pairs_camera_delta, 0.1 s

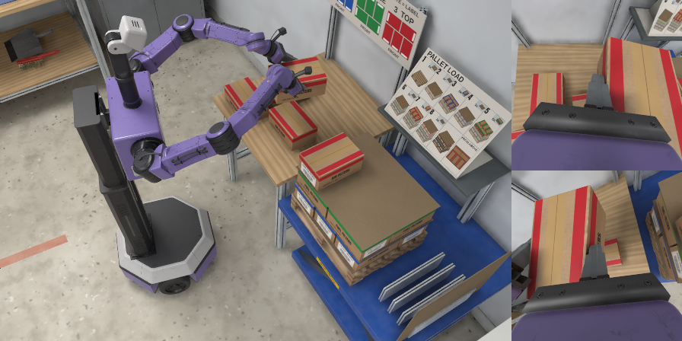R 184 -330 1887, 48 5 88, 45 84 -29, 0. L 164 -457 1981, 79 24 57, 21 76 -62, 0. Base. Camera 1705, -2 -60 -80

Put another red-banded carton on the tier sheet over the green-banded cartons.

R: position x=-5 y=-7 z=+2 rotation rx=+0.9 ry=-0.6 rz=-0.7 | L: position x=+0 y=+6 z=-6 rotation rx=+0.0 ry=+0.3 rz=+0.2 grip=+1 | base forward=+0 left=+0 turn_left=-1.5
